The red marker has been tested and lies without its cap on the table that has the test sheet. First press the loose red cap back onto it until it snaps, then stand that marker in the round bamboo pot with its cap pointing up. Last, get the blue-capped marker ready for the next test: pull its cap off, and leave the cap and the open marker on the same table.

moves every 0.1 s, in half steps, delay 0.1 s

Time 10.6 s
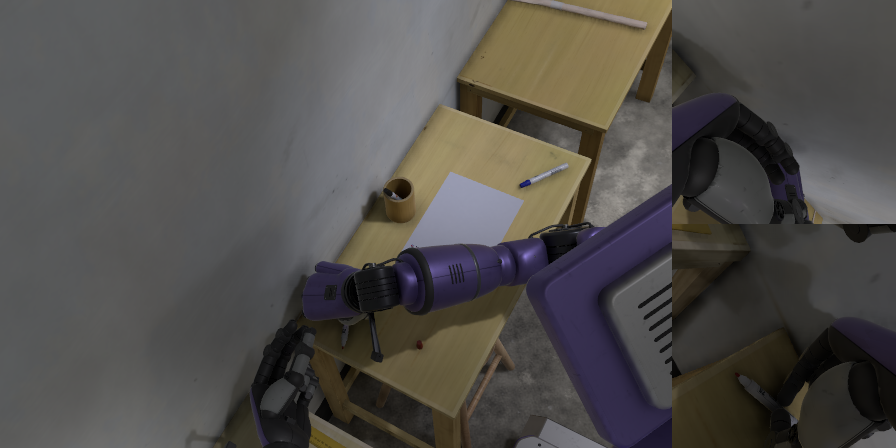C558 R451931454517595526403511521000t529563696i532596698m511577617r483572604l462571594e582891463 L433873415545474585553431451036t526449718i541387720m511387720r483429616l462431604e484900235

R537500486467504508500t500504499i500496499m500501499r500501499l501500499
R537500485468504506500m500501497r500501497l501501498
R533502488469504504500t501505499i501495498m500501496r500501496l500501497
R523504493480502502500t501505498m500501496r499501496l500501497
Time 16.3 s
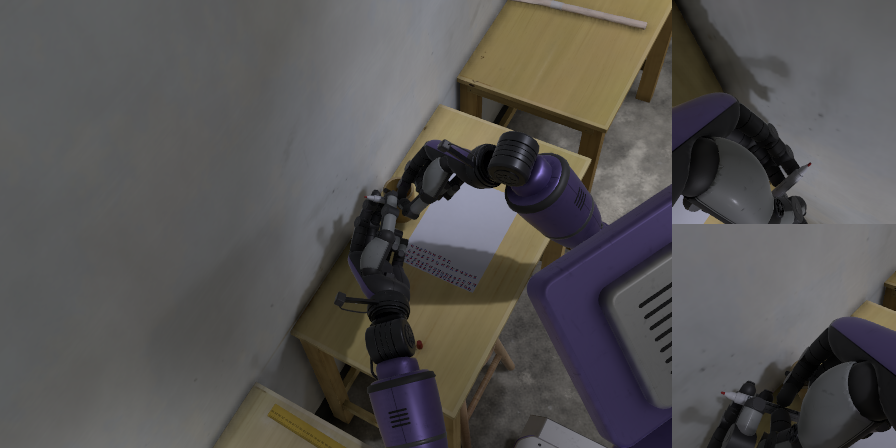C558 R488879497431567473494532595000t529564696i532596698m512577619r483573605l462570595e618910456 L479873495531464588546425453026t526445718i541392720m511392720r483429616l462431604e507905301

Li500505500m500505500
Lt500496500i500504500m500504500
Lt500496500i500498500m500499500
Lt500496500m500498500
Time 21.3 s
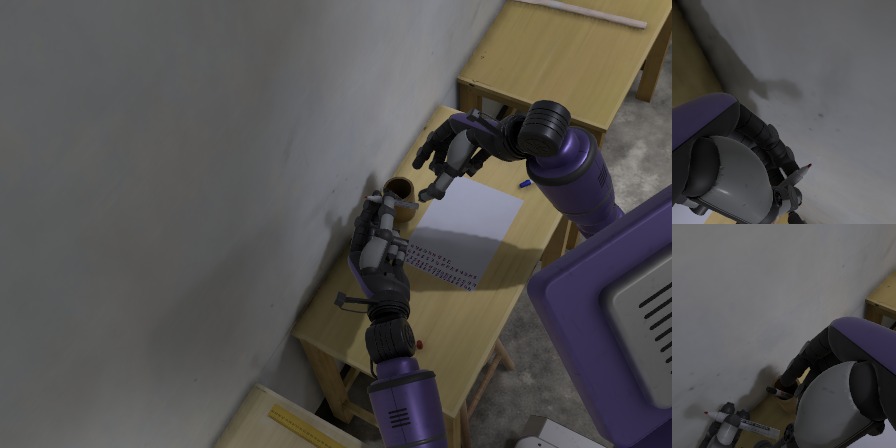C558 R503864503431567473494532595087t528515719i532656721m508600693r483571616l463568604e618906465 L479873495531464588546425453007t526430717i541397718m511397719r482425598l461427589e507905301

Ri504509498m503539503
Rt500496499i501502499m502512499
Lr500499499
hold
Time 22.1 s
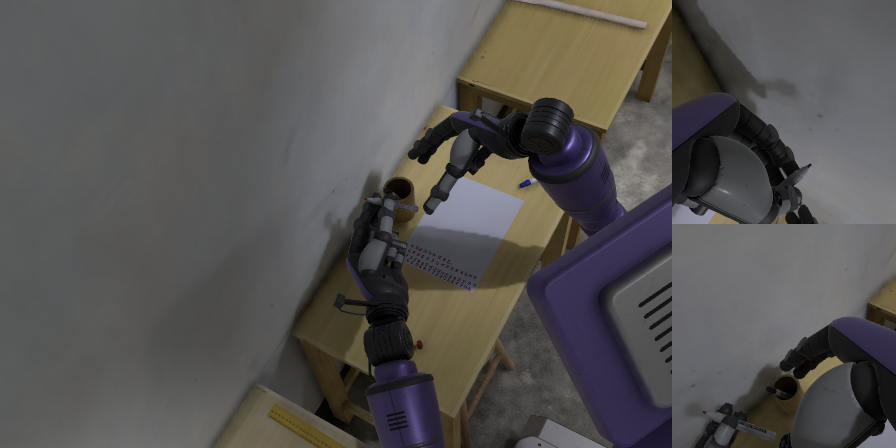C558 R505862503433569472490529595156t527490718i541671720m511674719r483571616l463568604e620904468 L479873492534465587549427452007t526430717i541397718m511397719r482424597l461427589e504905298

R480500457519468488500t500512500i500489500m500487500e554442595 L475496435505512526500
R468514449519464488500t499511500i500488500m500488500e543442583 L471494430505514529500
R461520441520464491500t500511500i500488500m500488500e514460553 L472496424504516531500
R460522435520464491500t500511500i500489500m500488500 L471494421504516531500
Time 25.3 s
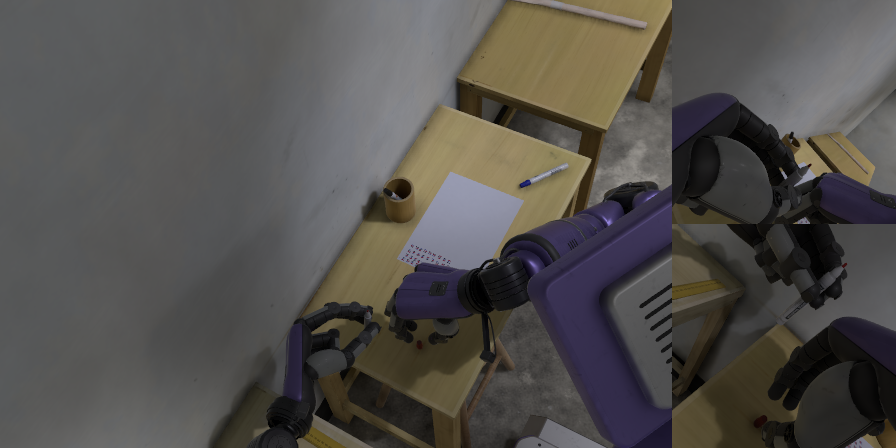C558 R495915431494600501406494534030t526554717i541610719m511610719r482571615l462568604e621891487 L467877422584528548550500413007t526430717i541397718m511397719r482424597l461427589e457877241

R497540501500500496500
R502528497
R503520499
R503510499
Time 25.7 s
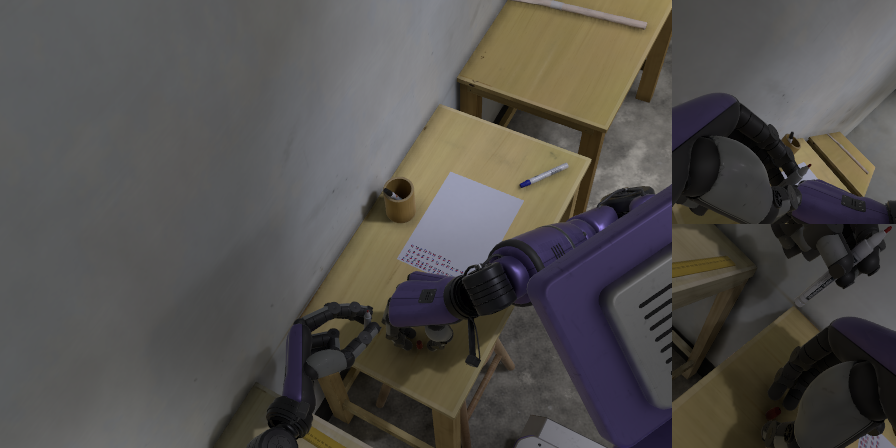C558 R493925431501600500406501534030t526554717i541610719m511610719r482571615l462568604e620893485 L467877422584527548550500413007t526430717i541397718m511396719r482425598l461427589e457877241

Re497496505
hold
hold
R501498498t500505500i500495500m500495500
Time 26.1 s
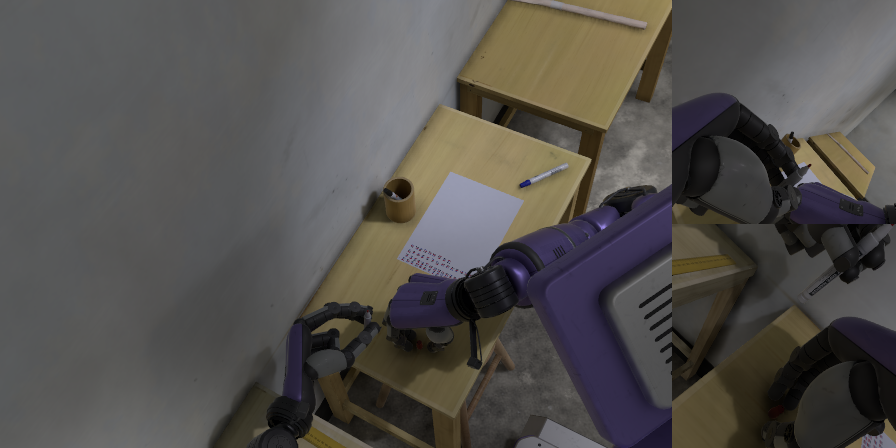C558 R493926431500600500406500534030t526554717i541610719m511610719r482571615l462568604e621893486 L467878422584528548549500413007t526430717i541397718m511396719r482425598l461427589e457877241

hold
Rt500504500i500495500m500495500
Rt500504500i500495500m500495500
Rt500504500i500495500m500495500
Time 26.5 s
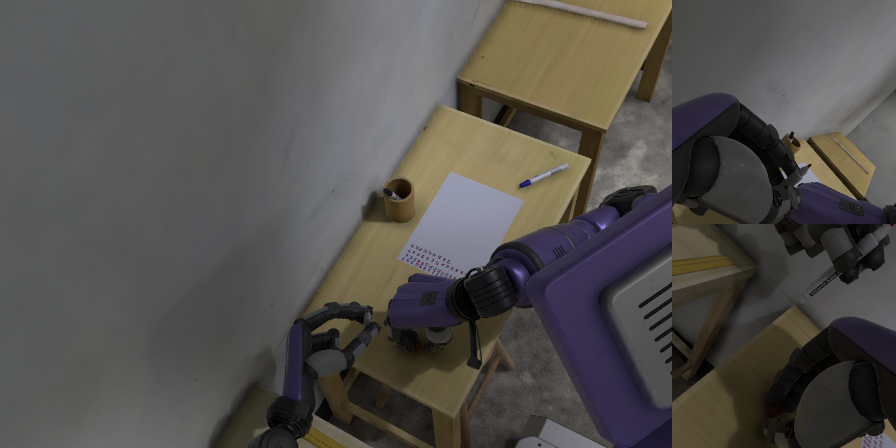C558 R493926431500600500406500534021t526558717i541605719m511606719r482571615l462568604e621893486 L467878422584528548550500413007t526430717i541397718m511396719r482425598l461427589e457877241

Rt500504500i500495500m500495500
Rt500504500i500495500m500495500
Rt500504500i500495500m500495500
Rt500504500i500494500m500495500
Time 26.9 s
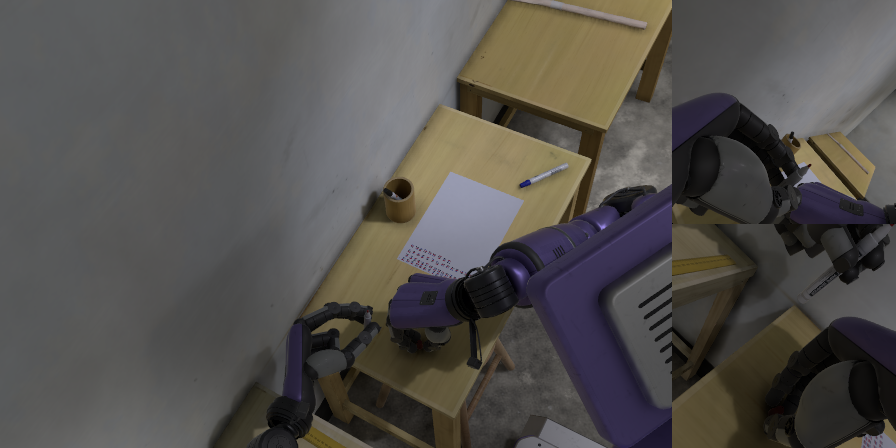C558 R493926431500600500406500534009t526563718i542598720m511598719r482571615l462568604e621893486 L467878422584528548550500413007t526430717i541397718m511396719r482425598l461427589e457877241

Rt500504500i500495500m500495500
Rt500501499i500499499m500500499
Rt500505498i499499498m500499498r500500497l501500498
Rt501508497i499498498m500498498r500500495l501501495
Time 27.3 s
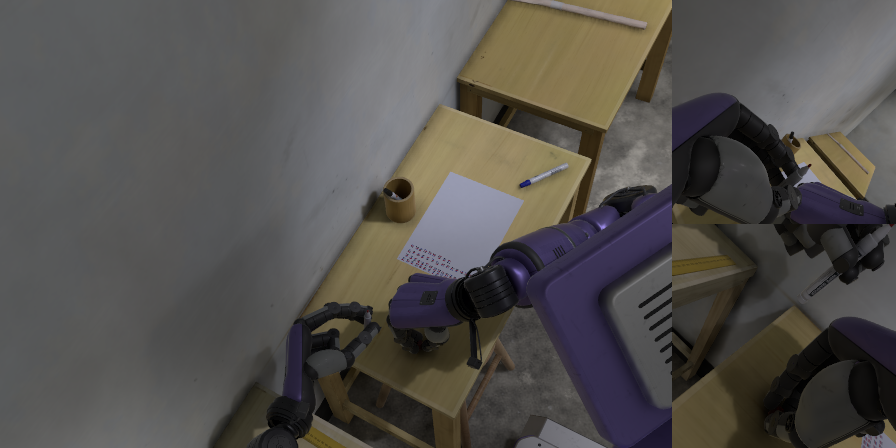C558 R493926431500600500406500534003t526565718i542593720m511594720r482571615l462568604e621893486 L467878422584527548549500413007t526430717i541397718m511396719r482425598l461427589e457877241

Rt501508498i499497499m500497499r500500495l502501495
Ri499496499r500500495l501501496
Rr500501495l501501496
Rm499496498r500501495l501501496
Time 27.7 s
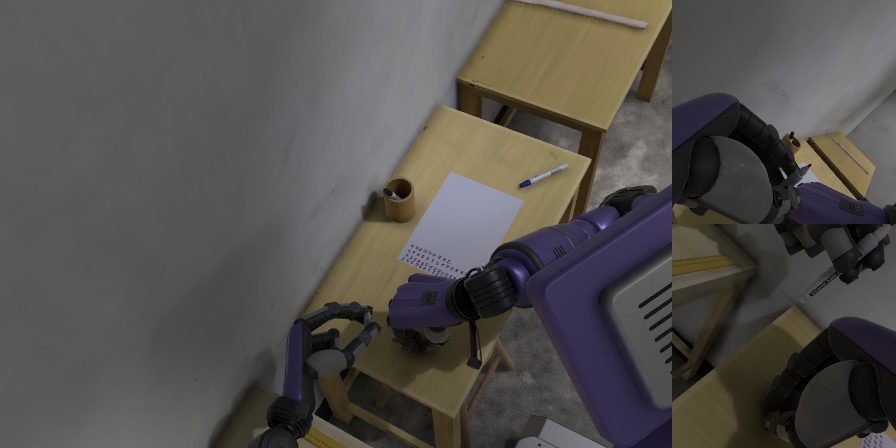C558 R493926431500600500406500534001t527567717i542595719m511595719r483570609l463570599e621893486 L467878422584527548549500413007t526430717i541397718m511396719r482425598l461427589e457877241

Rr500501495l500501496
Rr500501495l500501496
R504492498t500505499m500498500r499501495l500501496 L502502501
R509472494498502499500t500504499i499497499r499501496l500501497 L499510506497498501500
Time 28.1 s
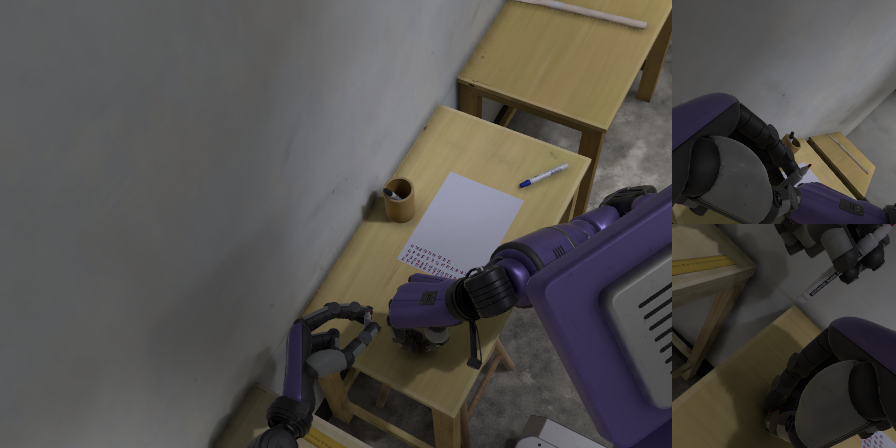C558 R493926431500600500406500534000t527568717i542594719m510594718r483571603l462571593e621893486 L467878422584527548549500413007t526430717i541397718m511396719r482425598l461427589e457877241

R515448488498504496500r499502498l500501498 L499518513493494503500
R518426483497506493500t500505498i499496499m500498499r500503498 L497526520490490505500
R521412478495506492500t501506498m500497498 L500534523489490507500
R524400477496506491500t501507498r500502499e420478493 L499540528487488506500e483482527
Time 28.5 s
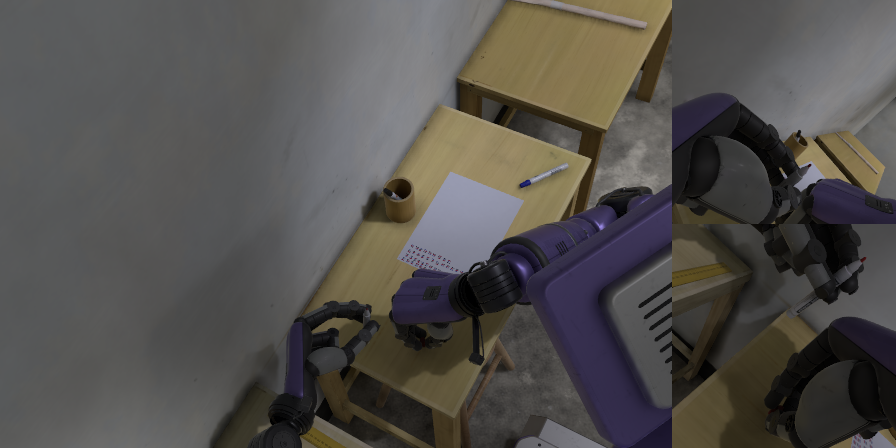C558 R496917429501600498407502537001t526567717i541594719m511594719r482573599l462573590e617892485 L466882425581531549552497415007t526430717i541397718m511396719r482425598l461427589e455876242

R525396478497504489500e413470496 L501542533486488508500
R526396485497504489500i499496498r499501499l500501499e412444521 L501540536488488509500
R525404497496502491500e426420551 L506540539488488509500
R524412518495500492500e454410570 L515538544489490507500
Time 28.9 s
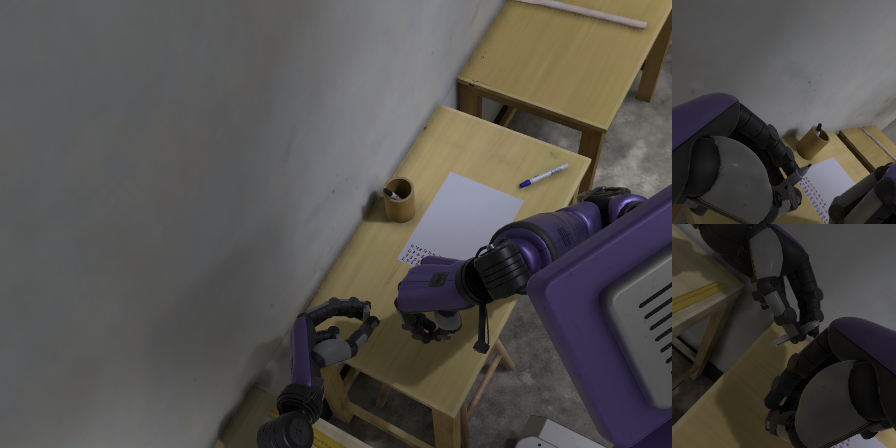C558 R501898425504600495409506540000t526567717i541594719m511594718r483575598l462573590e602886485 L465890431577538551558492419007t526430717i541397718m511396719r482425598l461427589e452872247

R523426538494498494500e493422571 L523532550494492506500
R522448563492496497500e543448564 L532528555
R518472582493492503500e583472559 L540524560
R512488595494490506500 L551518569502500501500
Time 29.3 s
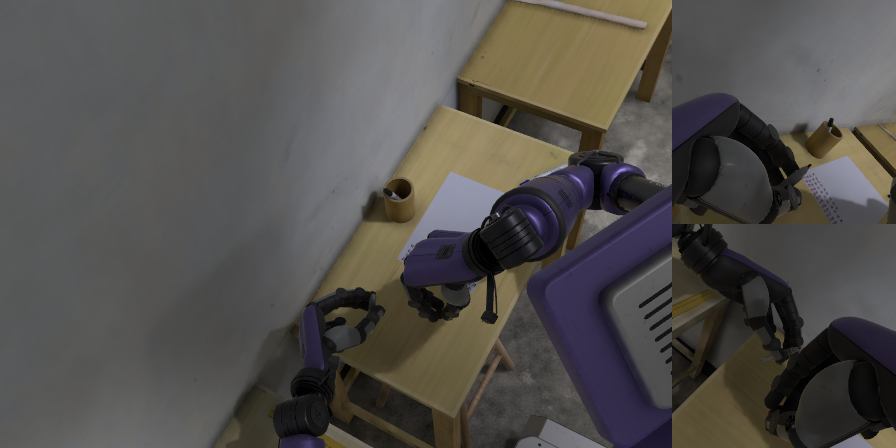C558 R506881430506600492409508541000t526567717i541594719m511594718r482575598l461574589e601871499 L468899441574543552562489422007t526430717i541397718m511396719r482425598l461427589e452873256

R509496600496490510500 L560514577506504499500
R503498605497490512500 L568510580511506497500
R499502608499490513500 L571512579512506496500
R496506608499490516500 L569516574512504496500
